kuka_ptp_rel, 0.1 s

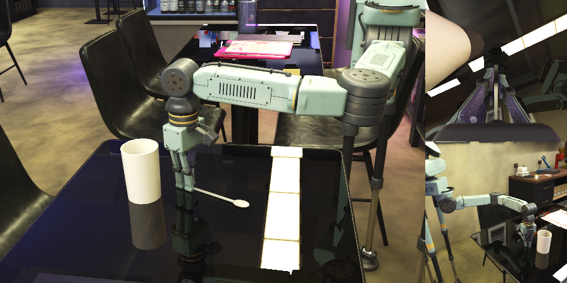R joints -24 87 85 88 -87 -95 18, 761 -190 17, 0 0 -100, -99 -15 0, 8. Torso joints 584. Camera 1385 518 556, -64 -64 -42, -70 72 -3

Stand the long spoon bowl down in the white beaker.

GRIP(0.4)
